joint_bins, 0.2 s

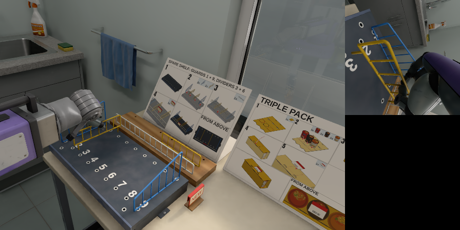R joints -22 88 28 40 -54 -105, 604 319 970, 56 12 -82, -18 98 2, 0, tips 18 40 104, 20 53 103, 7 33 70, -8 29 64, -17 31 57. Torso joints 657. Base. Camera 376 -385 1474, 51 68 -53, 82 -56 8

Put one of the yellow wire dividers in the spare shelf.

128 126 128 129 130 126 0 128 128 128 128 128 128 128 128 128 128 128 128 128 128 128 128 128 128 128
